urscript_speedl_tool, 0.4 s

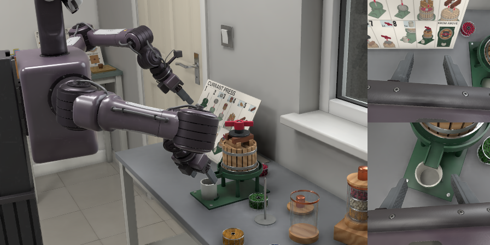R 29 678 1463, 39 81 45, 76 0 -65, 73. L -14 503 1750, 58 79 22, 36 0 -93, 50. Base. Camera 769, -2 32 95, 100 5 0

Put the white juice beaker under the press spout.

speedl(in_tool([-0.008, -0.018, -0.189, -0.26, 0.05, 0.34]), a=5) # right
rq_move(85) # right
speedl(in_tool([0.000, 0.000, 0.000, 0.00, 0.00, 0.00]), a=5) # left
rq_move(140) # left
set_base([0.000, 0.000, 0.000])
